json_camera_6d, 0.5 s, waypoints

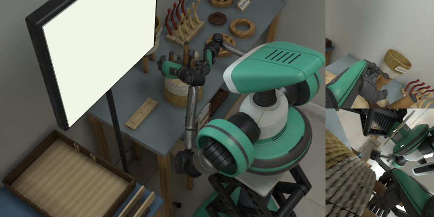R 117 -160 1805, -91 35 -22, 41 70 -58, 37, tips 14 21 124, 21 72 125, 4 73 125, -12 74 122, -28 75 109. L 38 -218 1778, 7 -46 89, 100 2 -7, 46, tips 15 -16 124, 21 -77 125, 4 -77 125, -12 -78 122, -28 -80 109. Base. Camera 1506, -4 -62 -78
{"right": {"position": [0.117, -0.160, 1.805], "rotation": [0.046, 0.624, 0.780, 0.409, 0.701, -0.584], "gripper": 0.037, "thumb": [0.014, 0.021, 0.124], "index": [0.021, 0.072, 0.125], "middle": [0.004, 0.073, 0.125], "ring": [-0.012, 0.074, 0.122], "little": [-0.028, 0.075, 0.109]}, "left": {"position": [0.038, -0.218, 1.778], "rotation": [-0.016, -0.890, -0.455, 0.997, 0.019, -0.072], "gripper": 0.046, "thumb": [0.015, -0.016, 0.124], "index": [0.021, -0.077, 0.125], "middle": [0.004, -0.077, 0.125], "ring": [-0.012, -0.078, 0.122], "little": [-0.028, -0.080, 0.109]}, "base": [0.000, 0.000, 0.000]}

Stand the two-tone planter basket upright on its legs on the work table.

{"right": {"position": [0.095, -0.153, 1.799], "rotation": [0.046, 0.624, 0.780, 0.410, 0.700, -0.585], "gripper": 0.037, "thumb": [0.015, 0.021, 0.124], "index": [0.021, 0.072, 0.125], "middle": [0.004, 0.073, 0.125], "ring": [-0.012, 0.073, 0.122], "little": [-0.028, 0.075, 0.109]}, "left": {"position": [0.038, -0.218, 1.778], "rotation": [-0.016, -0.891, -0.455, 0.997, 0.019, -0.072], "gripper": 0.016, "thumb": [0.015, -0.029, 0.124], "index": [0.021, -0.062, 0.125], "middle": [0.004, -0.061, 0.125], "ring": [-0.012, -0.062, 0.122], "little": [-0.028, -0.064, 0.109]}, "base": [0.000, 0.000, 0.000]}
